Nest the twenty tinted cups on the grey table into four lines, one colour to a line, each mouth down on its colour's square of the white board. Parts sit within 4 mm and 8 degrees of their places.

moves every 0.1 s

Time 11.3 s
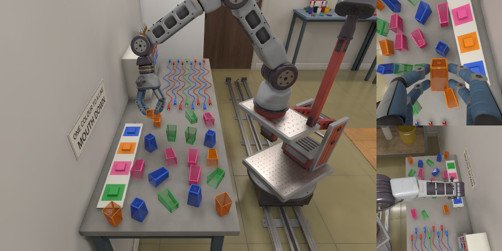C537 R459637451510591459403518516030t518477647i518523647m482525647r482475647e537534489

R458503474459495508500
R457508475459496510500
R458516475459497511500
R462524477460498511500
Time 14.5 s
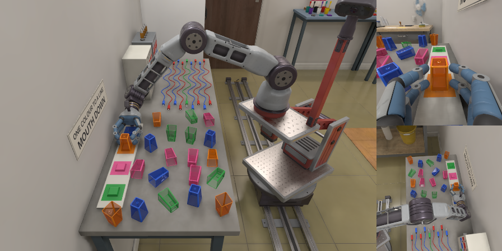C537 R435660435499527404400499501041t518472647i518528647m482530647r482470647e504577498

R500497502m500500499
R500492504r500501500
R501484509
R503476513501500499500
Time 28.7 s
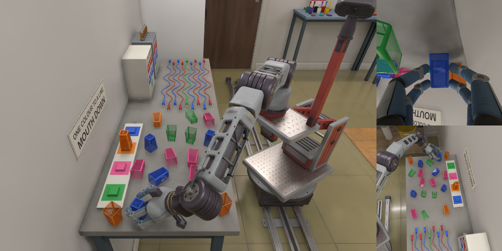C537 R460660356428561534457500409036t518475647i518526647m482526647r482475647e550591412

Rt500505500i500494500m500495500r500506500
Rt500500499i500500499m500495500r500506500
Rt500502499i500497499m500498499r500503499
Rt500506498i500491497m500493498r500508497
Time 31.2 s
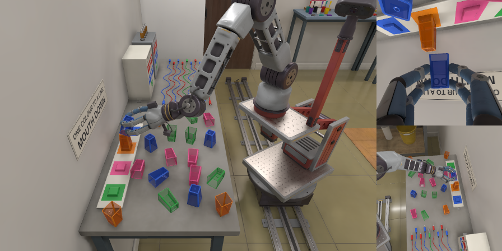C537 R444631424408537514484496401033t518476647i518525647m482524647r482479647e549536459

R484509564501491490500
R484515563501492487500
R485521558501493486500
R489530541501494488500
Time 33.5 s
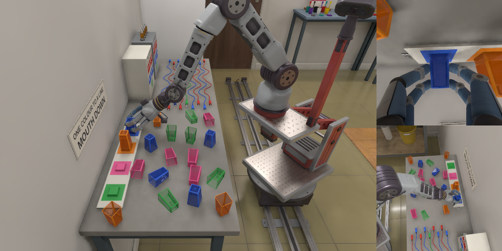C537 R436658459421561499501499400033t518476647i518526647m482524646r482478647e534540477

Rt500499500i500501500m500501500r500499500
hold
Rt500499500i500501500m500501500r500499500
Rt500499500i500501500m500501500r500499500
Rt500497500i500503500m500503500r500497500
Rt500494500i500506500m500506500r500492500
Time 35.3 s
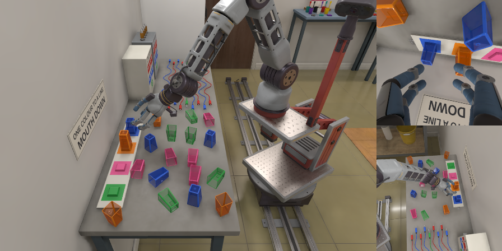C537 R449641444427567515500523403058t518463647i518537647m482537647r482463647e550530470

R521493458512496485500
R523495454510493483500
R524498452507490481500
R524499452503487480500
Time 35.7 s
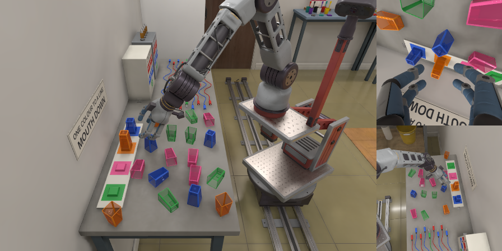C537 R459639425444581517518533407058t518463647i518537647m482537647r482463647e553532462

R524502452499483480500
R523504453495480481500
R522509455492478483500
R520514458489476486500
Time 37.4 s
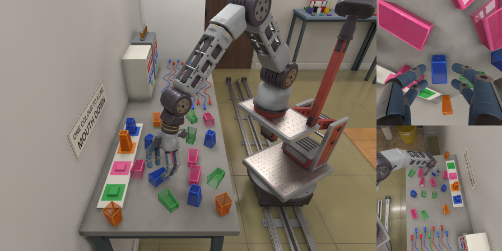C537 R473659393477594476571500430049t518468647i518533647m482532647r482468647e546540455

R498517498t500505500i500494500m500495500r500506500
R498514498t500506500i500494500m500495500r500506500
R499511499t500506500i500494500m500494500r500506500
R499506500t500506500i500494500m500494500r500506500
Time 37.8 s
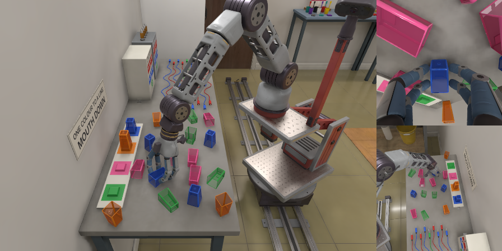C537 R473665393477594476571500430035t518475647i518526647m482527647r482474647e543543453

R500503500t500506500i500494500m500494500r500506500
Rt500506500i500494500m500499500r500501500
Rt500502499i500496498m500495498r500505498
Rt500505498i500492497m500491497r500510497
hold
Rr500509498
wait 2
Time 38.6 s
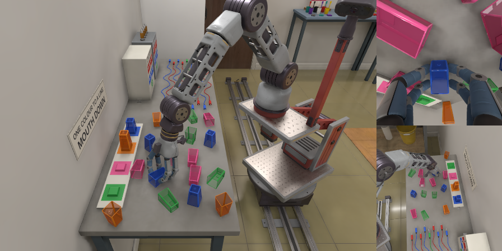C537 R472665393476594476571500430030t518477647i518523647m482526647r482475647e543544453

R499492501501498501500
R498483502504496502500
R496474507509492504500
R493470513515487506500
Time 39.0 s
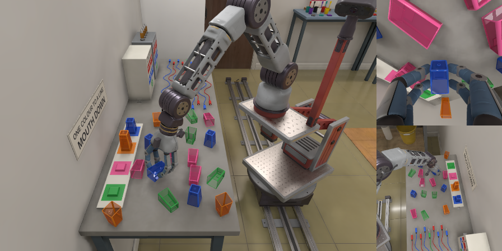C537 R471657395474595482577509437030t518477647i518523647m482526647r482475647e545541454

R488467522521480509500
R483468529527475511500
R480472535529474512500
R479477536530473513500
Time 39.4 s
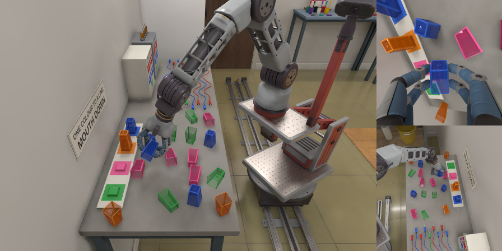C537 R463644409461592507589539476030t518477647i518523647m482526647r482475647e549537456

R479482539530473513500
R479486539530473513500
R479488540530473513500
R480490539530473513500
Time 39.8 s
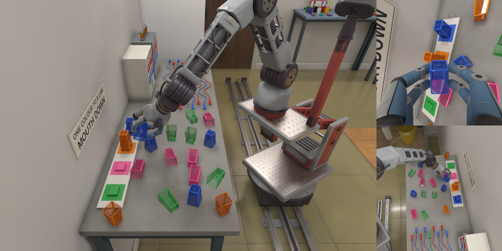C537 R454638426439576524579553532030t518477647i518523647m482526647r482475647e551534459

R480493540530473513500
R479495540529474513500
R480497539528474512500
R480499538528475512500
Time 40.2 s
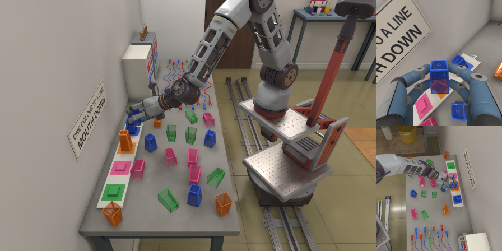C537 R445635442419553523549541577030t518477647i518523647m482526647r482475647e550533464

R481501537528475512500
R481504535528474512500
R484506529525476511500
R488509522521480509500
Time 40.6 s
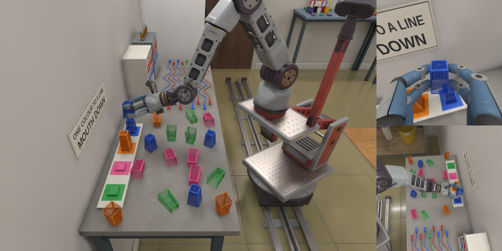C537 R438636456406533509513512598030t518477647i518523647m482526647r482475647e543535471

R493511514515486507500
R496512508509491505500
R498508502
R499503501502499501500
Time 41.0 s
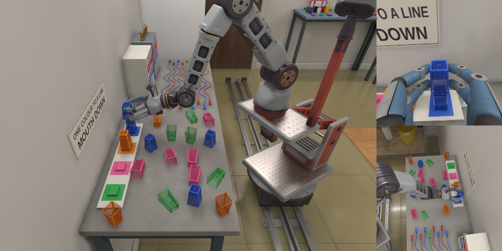C537 R436640459404527501502501600030t518477647i518523647m482526647r482475647e536539474

hold
R500500500500500500500
R500501500
R501505500501499499500
R502510500502499498500
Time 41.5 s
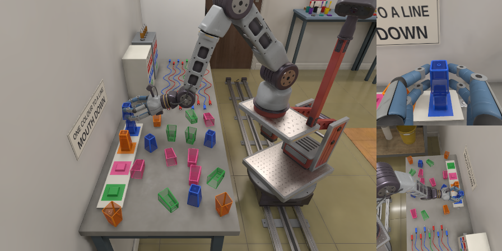C537 R436641459404527501501500600030t518477647i518523647m482526647r482475647e536539474

R502519500
R501526500
R500527500
R500522500
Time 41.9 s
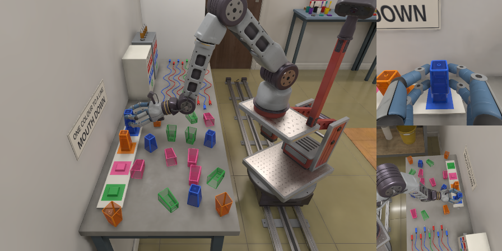C537 R437650459404528501501498600030t518477647i518523647m482526647r482475647e530545472

R500516500
R500510500
hold
hold
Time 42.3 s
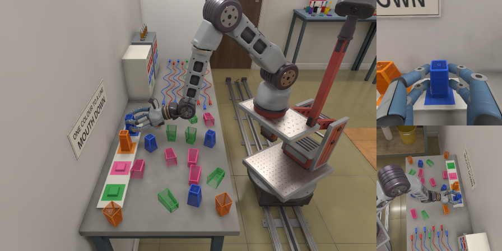C537 R437655459404528501500498600030t518477647i518523647m482526647r482475647e527548470

R500500500
hold
Rt500504499i500495499m500494499r500506498
Rt500501500i500498500m500498500r500502500
R500501500t500499500i500501500m500501500r500499500
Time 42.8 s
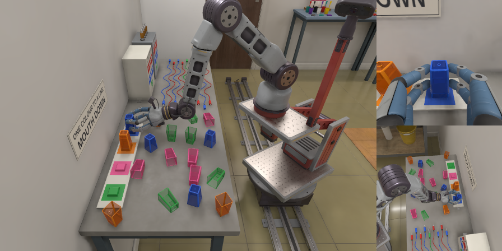C537 R437655459404528501500498600031t518477647i518524647m482526647r482475647e527548470

hold
Rt500499500i500501500m500501500r500499500
Rt500499500m500501500r500499500
Rt500497500i500503500m500503500r500497500
Rt500493500i500507500m500506500r500494500
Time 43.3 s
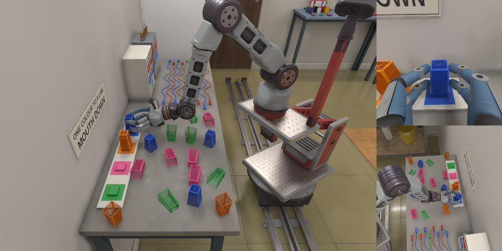C537 R437656459404528501500498600036t518474647i518526647m482529647r482472647e527549470

Rt500490500i500509500m500509500r500492500
Rt500490500i500510500m500510500r500491500
R500499500m500506500
R502496500m500502500
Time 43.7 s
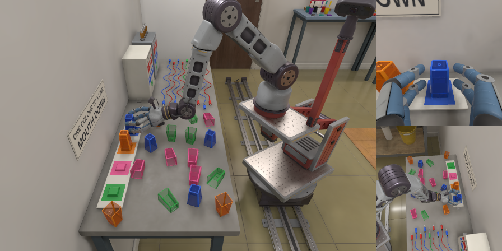C537 R437655459404528501501498600057t518464647i518536647m482538647r482463647e527549470

R506491499500501499500
R511484496499503498500
R516480491498507497500
R520481482497513494500
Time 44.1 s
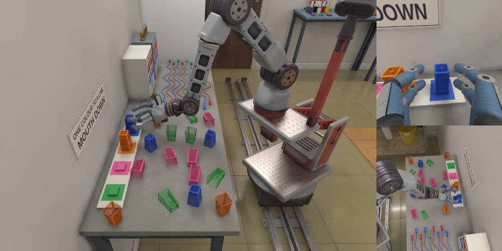C537 R442649456405532507508500600058t518463647i518537647m482538647r482462647e534543469

R524484472497518491500
R527488466496521489500
R528492463495522488500
R528495461495523488500
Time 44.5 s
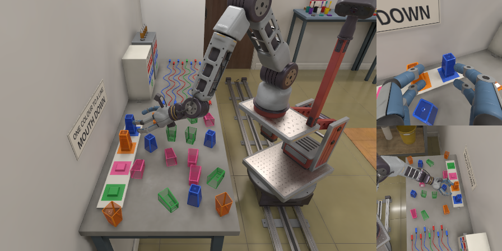C537 R453644443417547532537503593058t518463647i518537647m482538647r482462647e547538459

R528497462495523488500
R525501467496521489500
R520504474496518490500
R511509484497514492500
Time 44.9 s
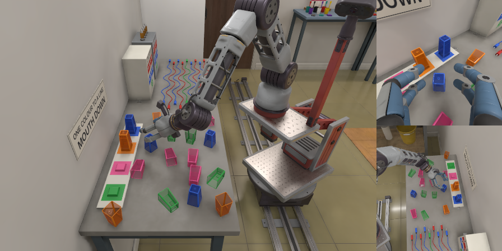C537 R463645430437560549562500579058t518463647i518537647m482538647r482462647e550541449

R505509493498509495500
R501507498
hold
hold
hold
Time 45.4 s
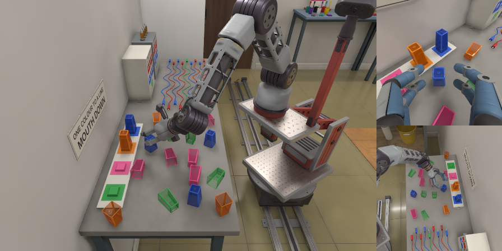C537 R464647429441562552566499575058t518463647i518537647m482538647r482462647e549544446

R497505502t500503500i500497500m500497500r500503500
R495511503500501501500t500505500i500495500m500495500r500505500
R494517504t500506500i500495500m500495500
R494520504t500506500i500494500m500495500r500506500
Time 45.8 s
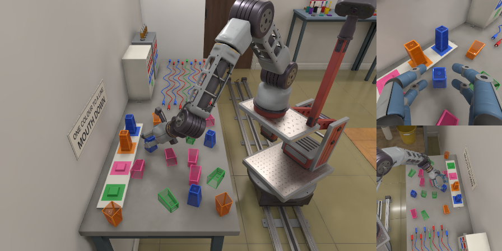C537 R462652431441562553567500574049t518468647i518533647m482533647r482467647e547546445

R494520505t500506500i500494500m500494500r500506500
R495518504t500506500i500494500m500494500r500506500
R497513503t500506499i500494499m500494499r500506499
R498509502t500506499i500494499m500494499r500507499
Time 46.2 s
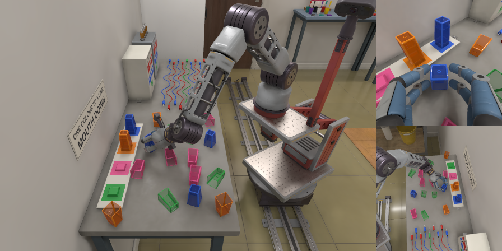C537 R460659432441562553567500574035t518476647i518526647m482527647r482473647e543550444

Rt500506500i500494500m500495500r500506500
Ri500495500m500501500r500505500
R500501500t500501499i500497499m500497499r500503499
Rt500503498i500493498m500492498r500507498
hold
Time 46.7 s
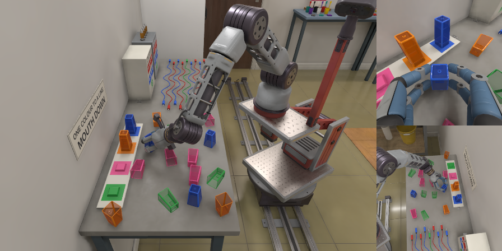C537 R460660432441562553567500574030t518478646i518523646m482525646r482476646e543551443

Rr500506498
Ri500494498
hold
R500499500
R499492501500499500500
R498483502500498501500
R495471506499494502500
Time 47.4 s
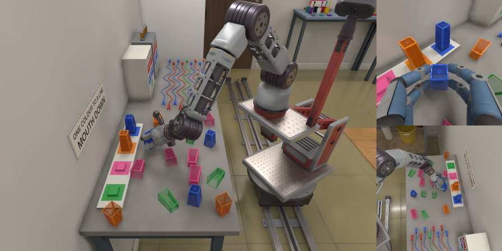C537 R459655433440561551565501576030t518478646i518523646m482525646r482476646e544549445

R490463512498490504500
R481457523497483505500
R473458532497477505500
R467463539499473504500
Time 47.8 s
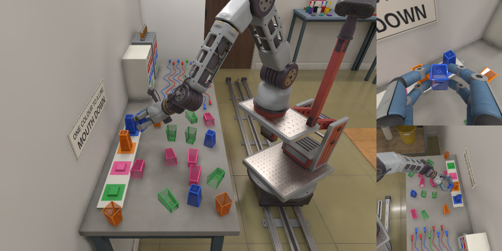C537 R450638443424558530542507591030t518478646i518523646m482525646r482476646e550535460

R465473541501471501500
R467484538503472498500
R472492532504476497500
R481502521504483497500
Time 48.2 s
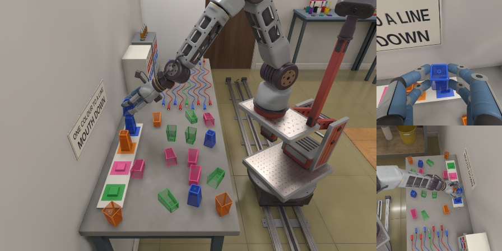C537 R438632456420560505509503600030t518478646i518523646m482525646r482476646e550528479

R490506512503490497500
R495506505502495498500
R498502502
hold
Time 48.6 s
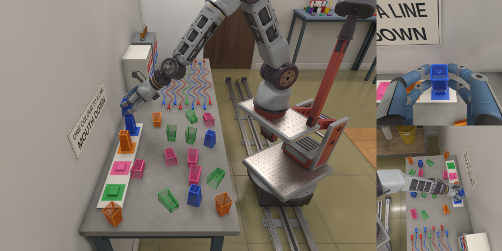C537 R435634459422562499499500600030t518478646i518523646m482525646r482476646e548528482

hold
hold
R501505499
R502511499501500501500
R502519499
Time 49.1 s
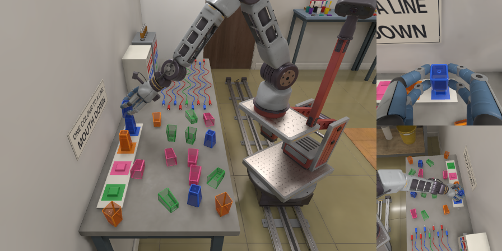C537 R436636459421562500499500600030t518478646i518523646m482525646r482476646e547529481

R501524500
R500526500
R500523500
R500516500
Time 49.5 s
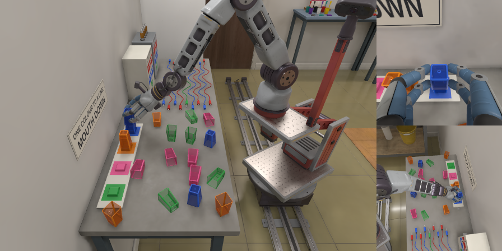C537 R436646459421561500499499600030t518478646i518523646m482525646r482476646e541533479

R500509500
R500504500
hold
hold
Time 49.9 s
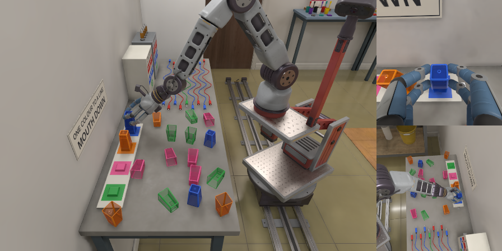C537 R436649459421561500499499600030t518478646i518523646m482525646r482476646e540535478

hold
Rt500502499i500497499m500497499r500503499
R500501500t500499500i500499500m500499500r500501500
Ri500501500m500501500r500499500
hold
Rt500499500i500501500m500501500r500499500
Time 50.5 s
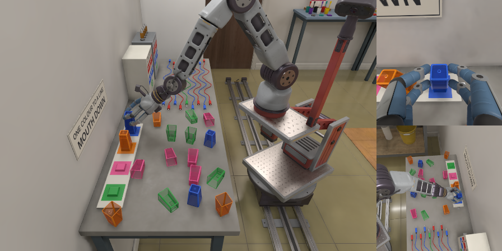C537 R436649459421561500499499600032t518476646i518525646m482526646r482474647e539535478

Rt500498500i500501500m500502500r500499500
Rt500495500i500505500m500505500r500495500
Rt500491500i500509500m500508500r500492500
Rt500489500i500511500m500510500r500490500
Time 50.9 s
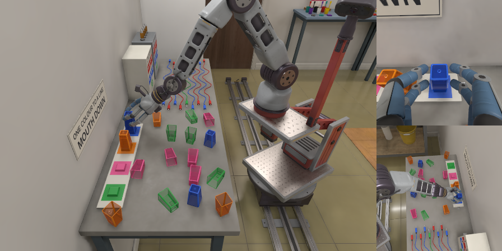C537 R436649459421561500499499600045t518469646i518531647m482532646r482469647e539535478

R501498500m500507500
R502494500i500505500
R505489500499502499500
R508484501499505499500
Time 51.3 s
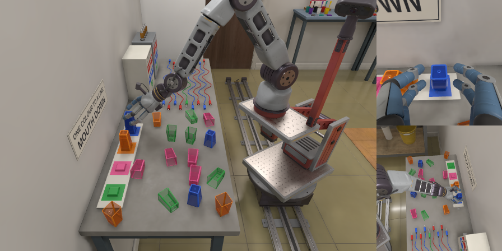C537 R437646459421562501501500600057t518463646i518537647m482537646r482463647e541533479

R511483502498510498500
R512486504497516497500
R512489505496521496500
R514493506496525494500
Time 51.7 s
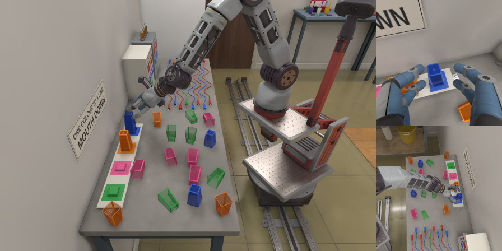C537 R442640461426566517526504597058t518463646i518537647m482537646r482463647e547530477

R516496508495530493500
R519499510494533493500
R520503511493536492500
R520506512493537492500
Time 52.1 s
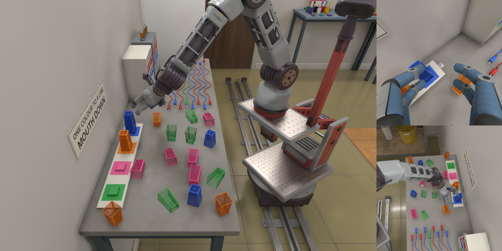C537 R451640466448575541568507573058t518463646i518537647m482537646r482463647e548531473

R520510512493538492500
R520514513493539492500
R516519512493536492500
R512523511494530493500
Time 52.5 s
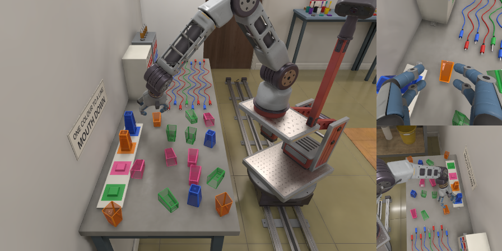C537 R459647471482584552596503527058t518463646i518537647m482537646r482463647e540536471

R508523509496522495500
R504520506498513497500
R501514503499506499500
hold
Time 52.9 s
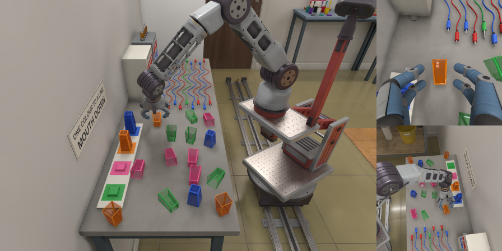C537 R461654473494586551599500510058t518463646i518537647m482537646r482463647e534542471

hold
hold
R500505501499500500500t500503500i500497500m500497500r500504500
R501510502t500505500i500495500m500495500r500505500
R500515503r500505500
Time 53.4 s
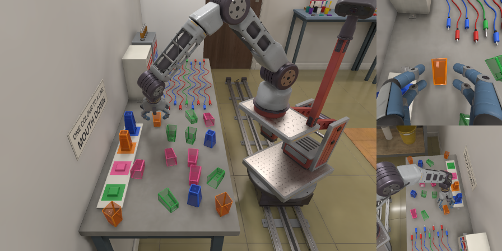C537 R462656474495586551599500510053t518466646i518535647m482535647r482466647e533543471

R500516504t500505500i500495500m500495500r500505500
R500517504t500504500i500495500m500495500r500505500
R500515503t500504500i500495500m500495500r500505500
R499511502t500504500i500495500m500495500r500505500
